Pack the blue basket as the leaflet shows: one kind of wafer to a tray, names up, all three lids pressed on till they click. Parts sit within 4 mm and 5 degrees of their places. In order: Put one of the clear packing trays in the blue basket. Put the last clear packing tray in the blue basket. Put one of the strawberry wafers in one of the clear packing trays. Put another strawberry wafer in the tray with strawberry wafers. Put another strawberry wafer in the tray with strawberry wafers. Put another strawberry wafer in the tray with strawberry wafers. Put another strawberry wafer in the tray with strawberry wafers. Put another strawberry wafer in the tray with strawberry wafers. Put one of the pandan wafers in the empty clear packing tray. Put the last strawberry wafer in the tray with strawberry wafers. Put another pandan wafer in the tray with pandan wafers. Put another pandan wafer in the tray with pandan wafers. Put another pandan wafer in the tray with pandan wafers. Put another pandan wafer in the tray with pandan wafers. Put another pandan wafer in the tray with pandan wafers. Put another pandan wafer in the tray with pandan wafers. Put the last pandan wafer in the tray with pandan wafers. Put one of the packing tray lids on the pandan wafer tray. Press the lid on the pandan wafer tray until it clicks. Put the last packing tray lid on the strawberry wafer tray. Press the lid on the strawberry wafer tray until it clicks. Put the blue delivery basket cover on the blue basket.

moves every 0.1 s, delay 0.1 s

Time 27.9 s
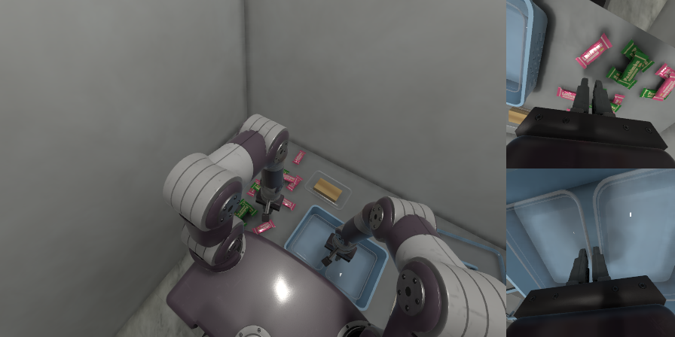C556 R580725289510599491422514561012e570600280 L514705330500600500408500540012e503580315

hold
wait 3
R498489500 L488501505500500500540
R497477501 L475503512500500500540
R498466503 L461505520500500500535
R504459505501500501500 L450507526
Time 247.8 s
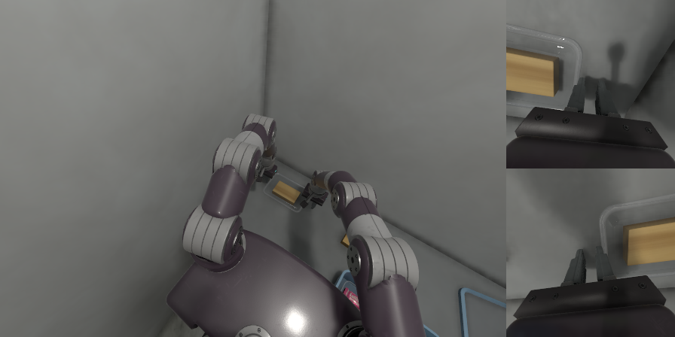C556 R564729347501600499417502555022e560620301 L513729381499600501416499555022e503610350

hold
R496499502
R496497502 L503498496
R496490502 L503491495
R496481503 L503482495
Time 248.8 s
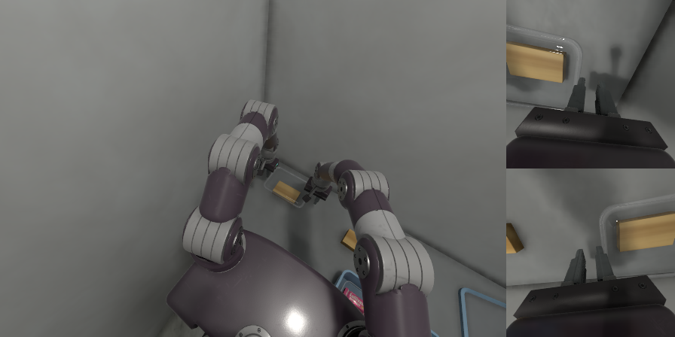C556 R565710346502600499416502553022e560603300 L513710380499600502416498553022e502593347

R516476496501487502500 L511479468499487499500
R523486494501482502500 L515488455498482498500
R527494493501479501500 L518495447498479498500
R527497493501478501500 L521498445498478499500
R525498493501478502500 L523499444498478499500
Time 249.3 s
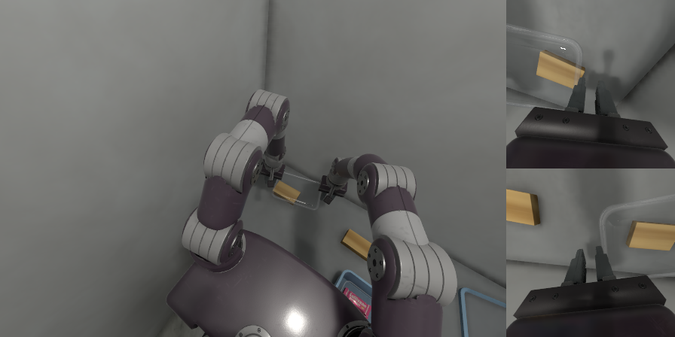C556 R579705343502600499403502524022e569596298 L519706358499600501403499524022e509582337

R522499492501478502500 L525499445499478498500
R520499492501477501500 L527498445499477498500
R518500491500477501500 L530498445499477498500
R516500490500478502500 L532498447500478498500
R514501489500479502500 L533498450500478498500
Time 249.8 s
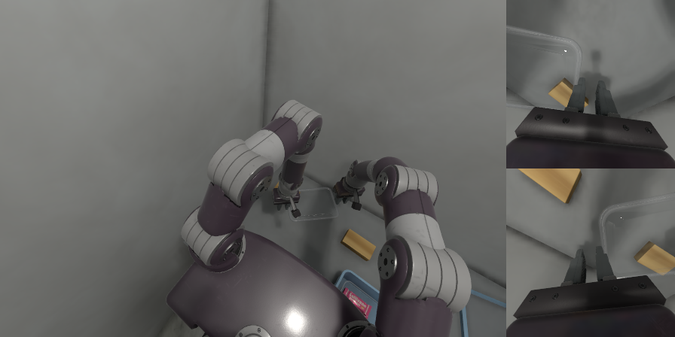C556 R592705340501600499402501481022e577596296 L531706328500600500402500482023e525579322

R512501489500481501500 L533498455500480499500
R509500491500484501500 L530496466500485499500
R504499492500489501500 L523495477500489498500
R500500495499495501500 L515497489500494498500
R497500496499498501500 Le486501490
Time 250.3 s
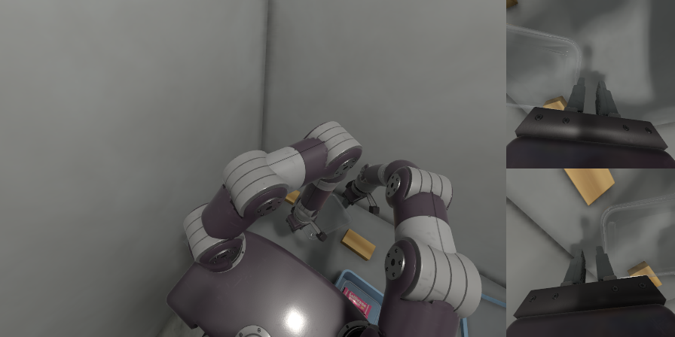C556 R597705337501600500410501457023e580595295 L541706311499600500410499457023e535580308

Le484501493
Le484501494
L506497502
hold
hold
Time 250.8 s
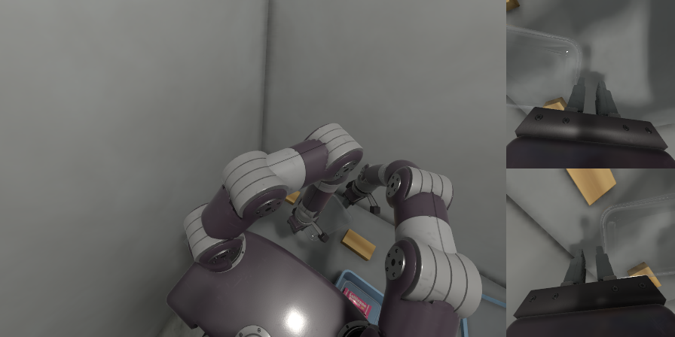C556 R597705337502600501410502457023e580595294 L541706311499600500410499457023e535579307

hold
B497496503
B492490507
B487483511
R497499493 B482477515
B477470519
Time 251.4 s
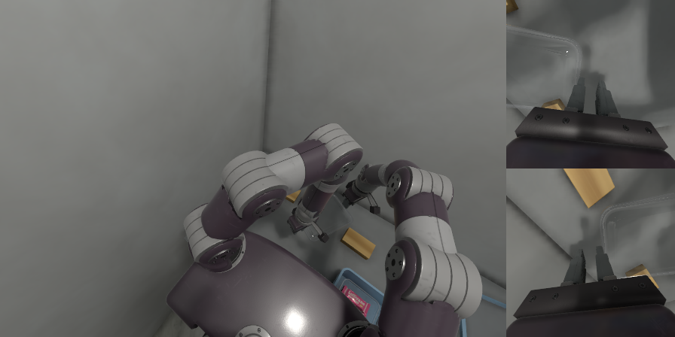C556 R597705336502600500410502457023e581595291 L541706310499600499410499457023e535579304

B474465522
B470460525
B467455529
B465451531
B462448533
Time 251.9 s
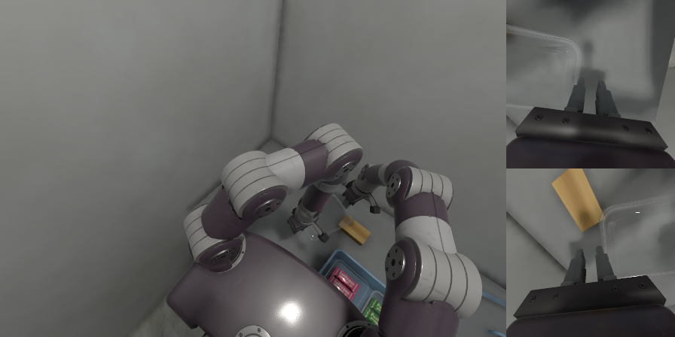C556 R597705337502600501410502457023e581595291 L541706310499600499410499457023e536579304

B460446534
B459445535
B459445535
B460445535
B460445535
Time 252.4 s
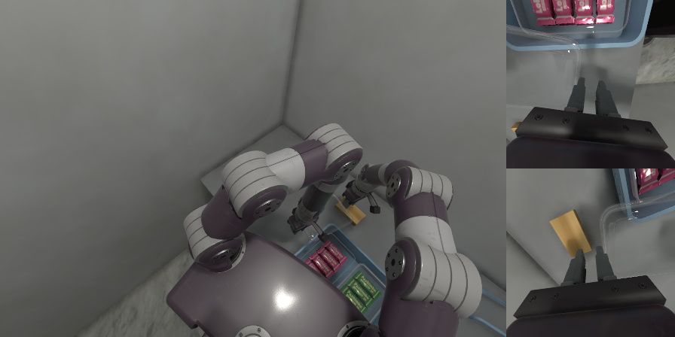C556 R597705338502600501410502457023e581595292 L541706311499600500410499457023e536579304

B461447534
B464451531
B467454529
B469458527
B473464524
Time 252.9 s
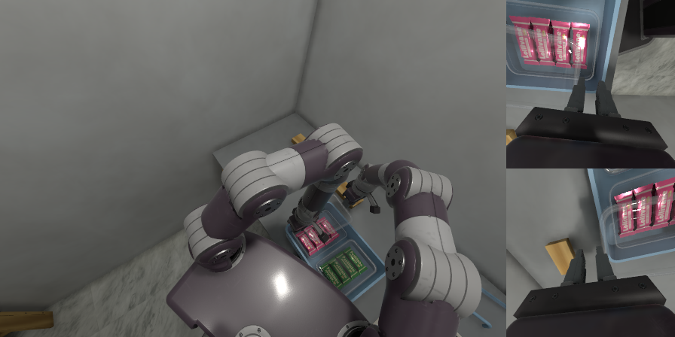C556 R597705338501600501410502457023e580595295 L541706311499600500410499457023e535580308

B477469520
B481475516
B486481512
B491488508
B496495503
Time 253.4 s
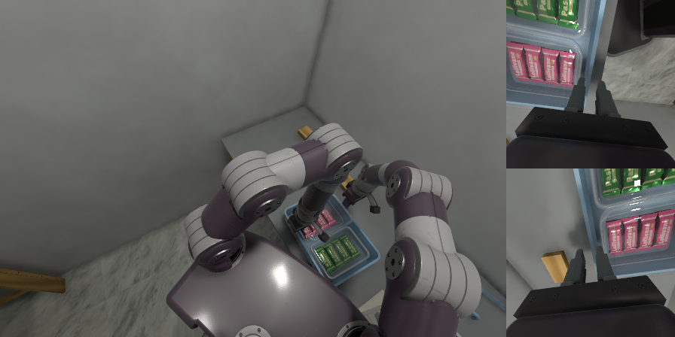C556 R597705338501600501410502457023e580595296 L541706312499600500410499457023e535580309

hold
hold
hold
hold
hold
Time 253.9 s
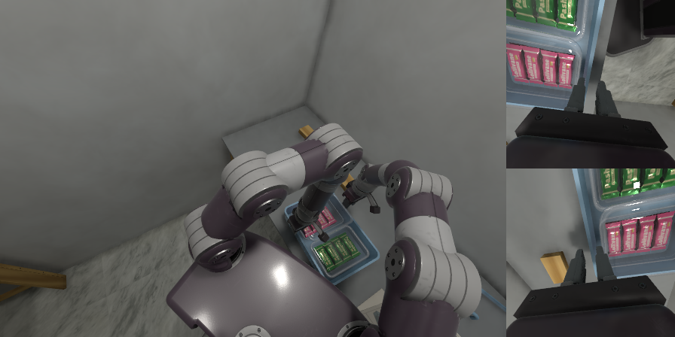C556 R597705337502600501410502457023e581595294 L541706310499600499410499457023e535579307

hold
hold
hold
R498505495499501501500 L507502503
R500510493 L508507502501501498500
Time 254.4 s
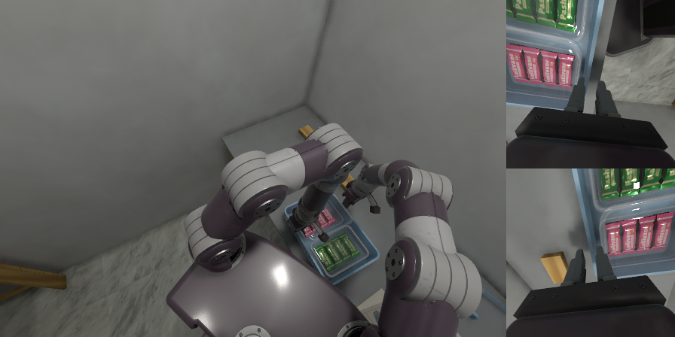C556 R597706337502600501409502458023e581596294 L542707311499600499410498457023e535580307

R500512492499501502500 L508509502501502498500
R500511492499501502500 L508508502
R498507494499501501500 L507504502
L506500502501500498500
hold
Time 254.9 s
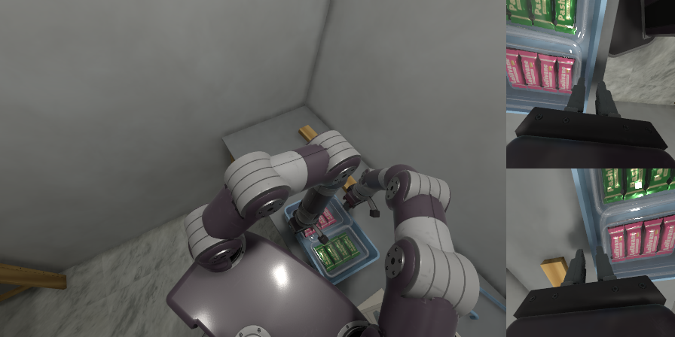C556 R599710336501600501409502459023e582599294 L542711311499600499409498459023e536584307

hold
hold
hold
hold
R493503500 L502500507
R490507504499499501500 L499503511501499498500
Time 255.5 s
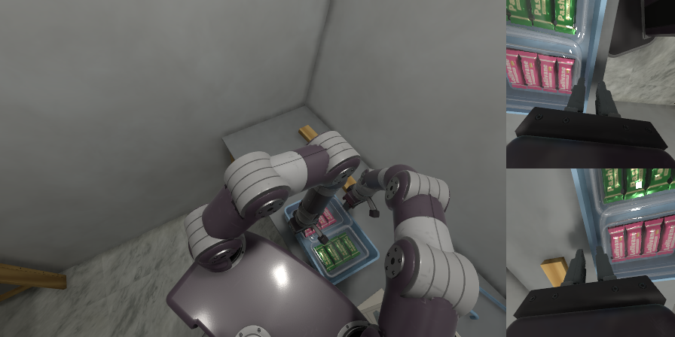C556 R598710337502600501409502459023e582599295 L542712311499600499409498459023e535585308

R489510506 L499507511501498498500
R490512507499498501500 L501509510
R492514504 L502509509
R493514501 L503509507
R494512499 L503508506
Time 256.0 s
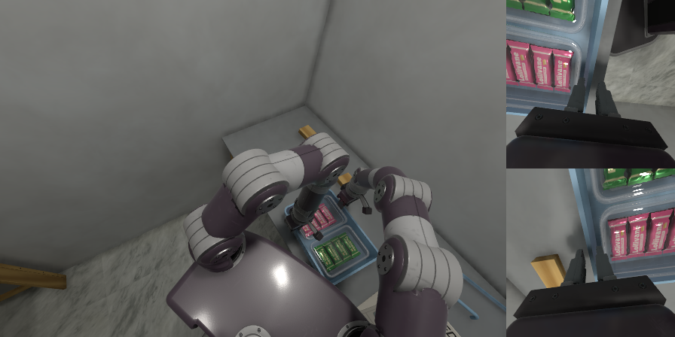C556 R596718341502600501410502457023e580608297 L540718315499600499409498458023e533590311

R494509498 L504506505
R495507498 L504504505
R495507498 L505503505
L505501504
hold
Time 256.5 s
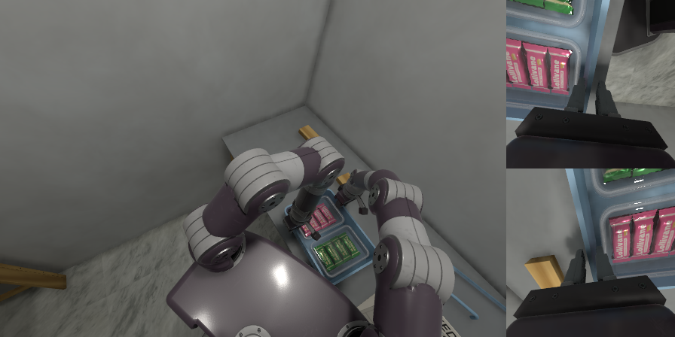C556 R595720343502600501410502457023e579611297 L539720316499600499409499458023e533594312

hold
R496495496 L505491503
R496487496 L505484503
R496483496 L505481503
R496484495 L505482503
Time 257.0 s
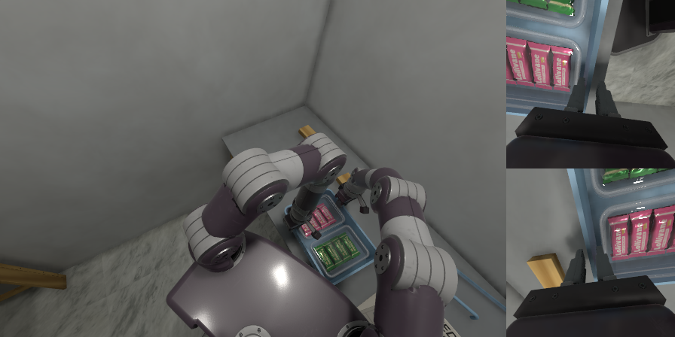C556 R595715342502600501410502457023e579607297 L539715316499600499409499458023e533589312

R496490496 L506488503
hold
R497500496 L506497503
hold
R496500495
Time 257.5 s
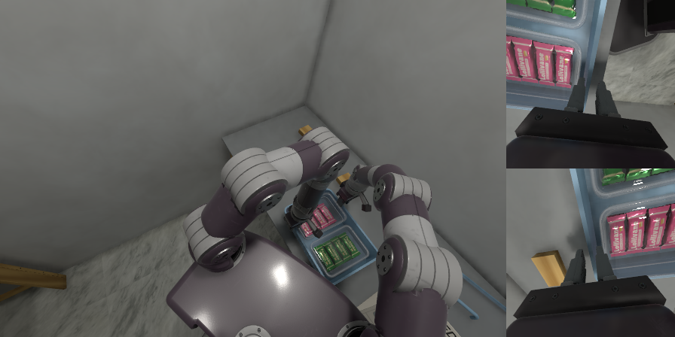C556 R595713342502600501410502457023e579605297 L539713316499600499409499458023e533586312

R496500494 L505497501
R499498490 L508495497
R502495484499501502500 L511493493
R503494482 L512492490
R502495482 L511492490
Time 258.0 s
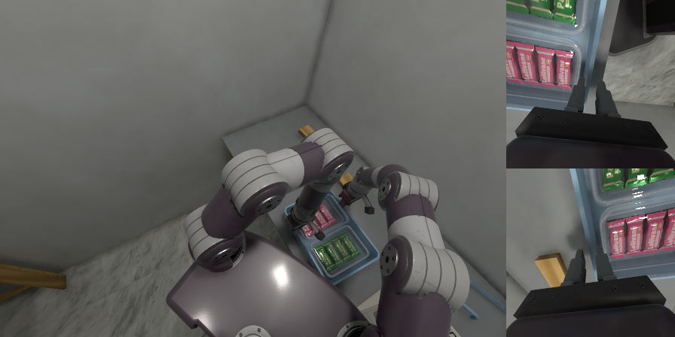C556 R597711338501600501409502458023e581601295 L541711312499600499409499458023e535584309

R500497487498500501500 L509494494501501498500
L507497500
hold
hold
hold
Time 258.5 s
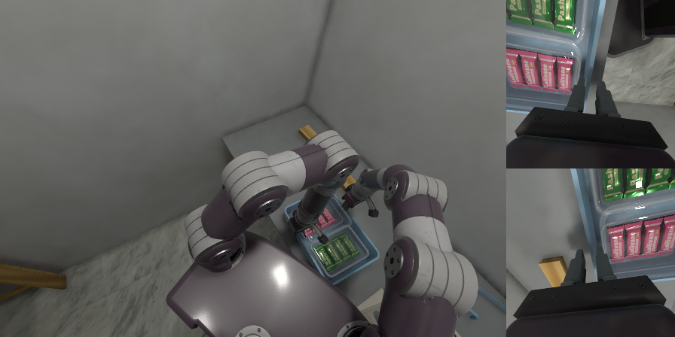C556 R598710336501600501409502458023e582599294 L542710310499600499409498458023e535584307

hold
hold
R493503500 L503501506
R491507504 L500505511501499498500
R490510506499499501500 L499508513
R490512507 L500510512502499498500
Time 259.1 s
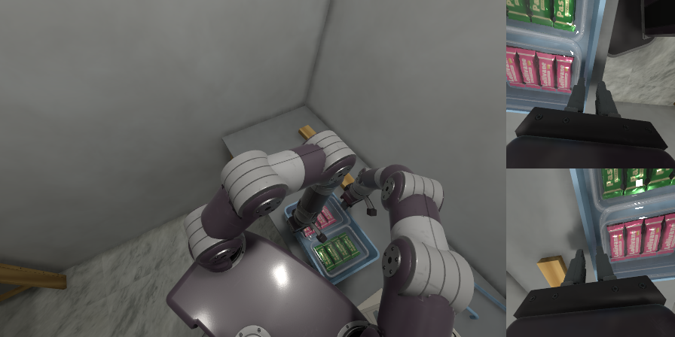C556 R597712339501600501409502458023e580603296 L541712313499600499409498458023e533586309

R492513504 L502511510
R494513501 L503511508
R494512499 L504508506
R494509498 L504506504
R495507498 L504504505
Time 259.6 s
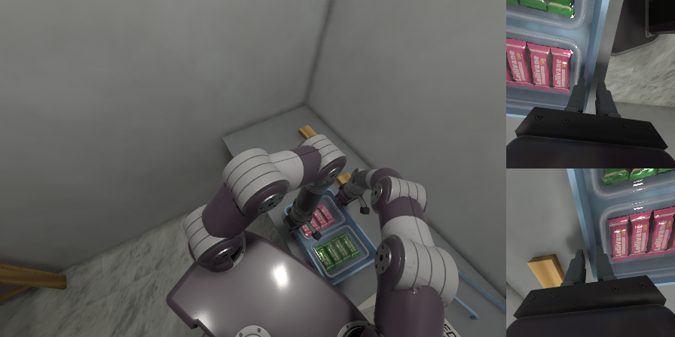C556 R595719342502600501410502457022e579610297 L539719315499600499410498457023e533592311

R495506498 L504503505
R495504497 L504502504
R496502496
hold
hold
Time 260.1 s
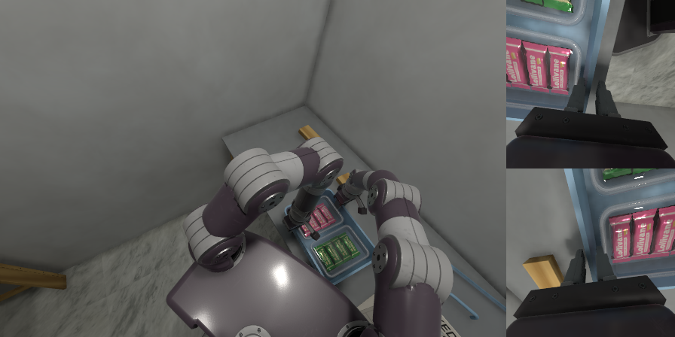C556 R595721343502600501410502457023e579612297 L539721316499600499410499457023e533594312

R499501497 L503498502
R501501498 L501498501
R502500498 L499499500
R502499499 L498499499
R501496499 L499496498500500500500
